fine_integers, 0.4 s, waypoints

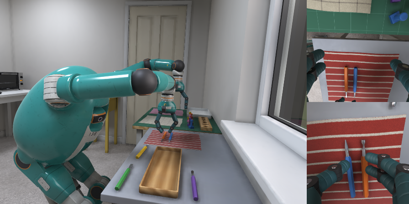R 474 58 61, 0 0 -100, -100 2 0, 23, tips 0 -21 145, 12 19 146, -12 19 146. L 499 277 150, -1 0 -100, 100 0 -1, 104, tips 0 61 146, 12 -60 146, -12 -60 146. Base. Camera 582 -887 335, -18 97 -14, 98 19 5
47355,5785,6096,-22000,22413,-91,2345,0,-2117,14505,1152,1927,14634,-1152,1949,14622,49912,27661,15040,-22174,-22180,76,10442,0,6118,14551,1152,-6023,14643,-1152,-6046,14644,0,0,0

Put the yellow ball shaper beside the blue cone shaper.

41360,-9571,6129,-21553,22964,-94,2265,0,-2081,14505,1152,1970,14631,-1152,1990,14620,49930,27671,15019,-22168,-22176,66,10414,0,6159,14544,1152,-6000,14688,-1152,-6096,14686,11,2,3
